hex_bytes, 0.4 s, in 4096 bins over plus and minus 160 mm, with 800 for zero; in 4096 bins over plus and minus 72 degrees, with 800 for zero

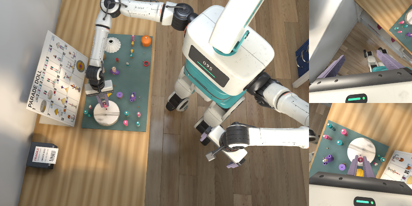R -233 1342 469, 5 97 -22, -98 0 -20, 19. L 258 1033 173, 0 100 0, -69 0 73, 128. Base. Camera 1436, 2 94 33, 100 -2 0

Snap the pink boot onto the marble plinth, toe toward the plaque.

84E7FA8EA8068007E8FFF800800800800800800000800800800
